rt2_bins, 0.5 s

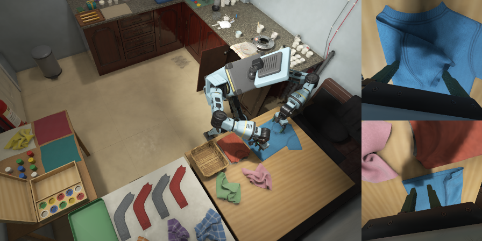R 589 -180 871, -2 14 -99, -100 -9 1, 28. L 475 129 786, 5 0 -100, 98 -17 5, 110. Base. Camera 1033 -1070 2361, -50 27 -83, 44 90 3

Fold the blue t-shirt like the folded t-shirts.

0 143 134 113 119 129 129 191 147 134 154 129 131 144 27 128 128 128
